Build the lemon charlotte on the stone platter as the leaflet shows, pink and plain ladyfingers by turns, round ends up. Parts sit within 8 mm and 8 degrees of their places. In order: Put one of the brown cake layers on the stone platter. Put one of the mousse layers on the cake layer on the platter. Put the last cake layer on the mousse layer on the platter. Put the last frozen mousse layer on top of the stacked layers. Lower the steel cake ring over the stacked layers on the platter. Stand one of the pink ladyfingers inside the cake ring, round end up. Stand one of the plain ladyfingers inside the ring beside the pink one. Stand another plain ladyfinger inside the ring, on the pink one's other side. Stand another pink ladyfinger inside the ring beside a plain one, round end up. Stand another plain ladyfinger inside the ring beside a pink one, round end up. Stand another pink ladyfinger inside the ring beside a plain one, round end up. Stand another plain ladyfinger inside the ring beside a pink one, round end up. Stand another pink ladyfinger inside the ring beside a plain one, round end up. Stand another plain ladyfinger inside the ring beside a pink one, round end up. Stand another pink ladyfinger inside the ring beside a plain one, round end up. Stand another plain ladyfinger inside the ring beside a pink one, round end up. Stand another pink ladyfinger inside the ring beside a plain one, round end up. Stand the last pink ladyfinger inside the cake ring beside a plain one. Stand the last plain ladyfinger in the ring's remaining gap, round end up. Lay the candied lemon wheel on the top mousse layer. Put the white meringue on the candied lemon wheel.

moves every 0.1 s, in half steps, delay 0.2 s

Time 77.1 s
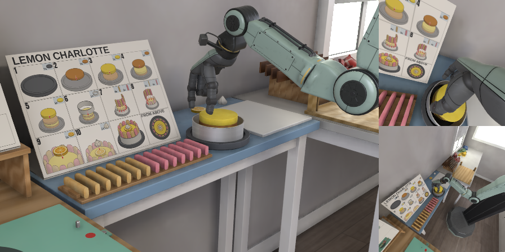C519 R513600576493598480450513586052t519508649i519607650m508553590r486548580e599570511

R470512483486444495500t500509500i500490500
R474512480488442497500t500509500i500489500
R476510480488442499500t500509500i500489500
R476510482486444501500t500509500i501489500
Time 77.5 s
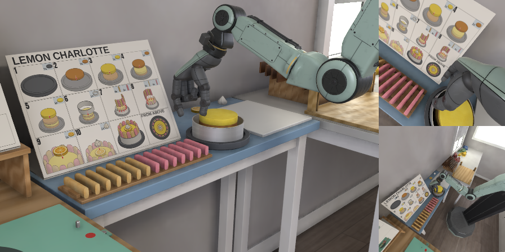C519 R507602571508595470420524555034t519520649i519594650m508553590r486548580e591566519

R476510482486444505500t500510500i501490500
R480510484489444507500t500511500
R482508484489444507500t500504500i500494500
R484508483487444509500t500504500i500495500
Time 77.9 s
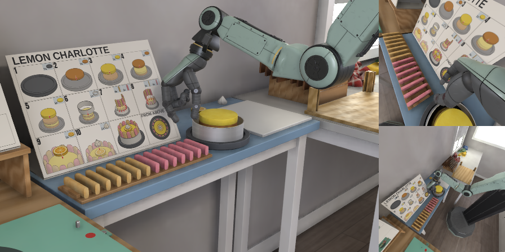C519 R502605567520593468404525513015t519532649i520580650m508553590r486548580e583560528

R487510485487446511500t501505498i501493498m500500499r500500499
R491510487489446513500t500502500i500498500m499500500r500501500
R493510489489446515500
R499512490489448515500
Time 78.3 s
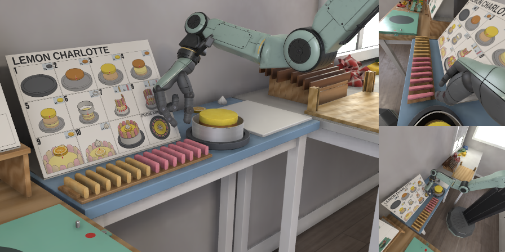C519 R499607564527592470406518470005t520539648i521573649m508553589r486548579e575553535

R503512494489454513500
R506516497493468509500r500499500
R506520499496482504500
R504514498498492502500
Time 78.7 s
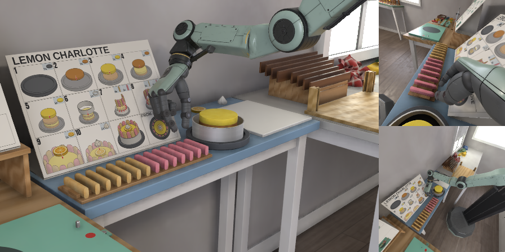C519 R499609562528592473423505437007t520537649i521574650m507553589r486549580e566543543

hold
R500500500
hold
R500502500
R498514502502496500500t500497500i500504500
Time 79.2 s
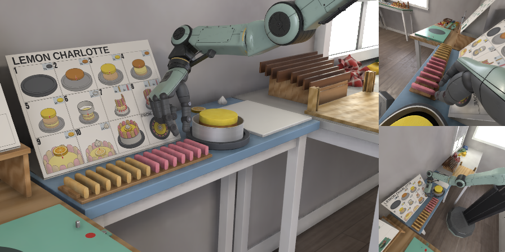C519 R500612562528592474426503432007t519537649i521574650m507553589r486548580e564539545

R498524502502492502500
R498524502
R500520500
R502512498500500498500
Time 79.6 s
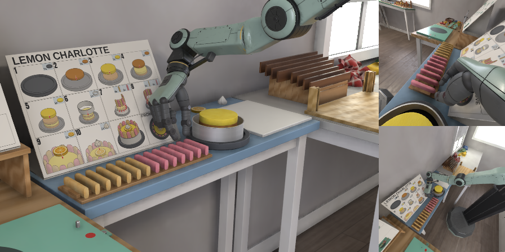C519 R499616562528593475429503430011t519535649i521577650m507553590r486548580e562536546

R507506493498500496500
R511502489493500493500
R515502485489500489500
R513500487e487478511
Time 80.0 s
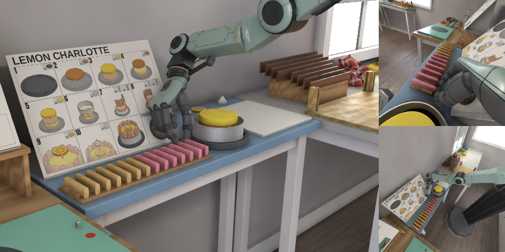C519 R501618561531592474429504430012t519534649i521578650m507553590r486548580e560533548

R509500493496502496500e510516495
R508504499498508498500
R505500508500514498500
R505500506500510500500
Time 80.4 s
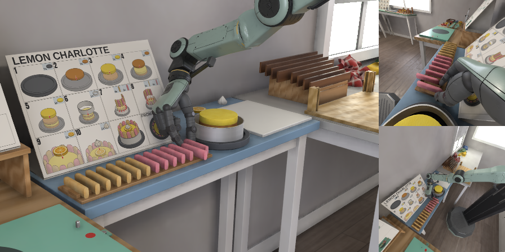C519 R503618559534589469428503431012t519534649i521578650m507553590r486548580e558529550

R502500500500504500500
hold
hold
Rt500505500i500497500
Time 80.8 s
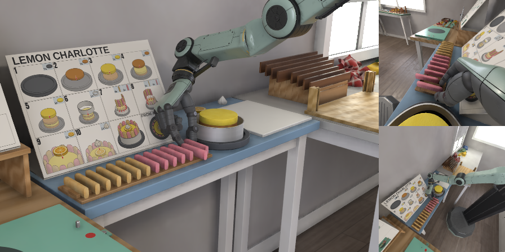C519 R504618560533588467424504435012t519534649i521578650m507553590r486548580e563536548

Rt500508500i500494500
R500498502i500494500
Rt500507499i500498499
Rt500506499
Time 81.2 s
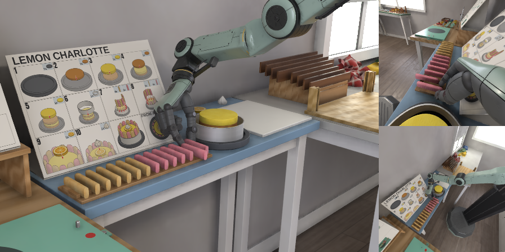C519 R504618560533588467424504435005t519540649i521575651m507553590r486548580e563536548

Rt500505499
Rt500499500
Rt500503499i500495499m501500499r500500499
R500500498t501507498i501492498m501500496r500500497
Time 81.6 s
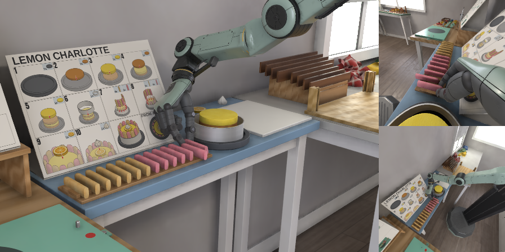C519 R504618560533588467424504435000t519545649i521574650m507553590r486548580e563536548

Rt501510497i501491498r500500496
Rm500500496r500500496
R500496500i501492498m500500496r500500496
R500492500t501510497m500500496r500500497
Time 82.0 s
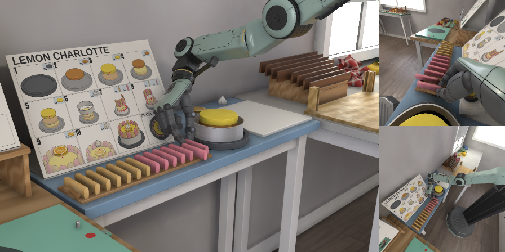C519 R504618560533588467424504435000t519546648i521572650m508553586r486548576e563536548

R500486500m500500496r500501497
R500480500m500500496r500501497
R502472498
R500466500498500502500i501491497m500500497r500501497
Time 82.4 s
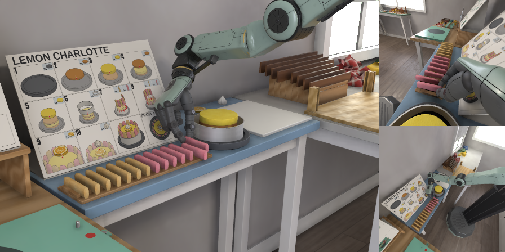C519 R503616560533589467424504435000t519546648i521572650m508553581r486549572e564537547

R497466508498496516500
R496466518497492532500m500501497r500501498
R500468526498490544500
R507468531499488550500r500502499
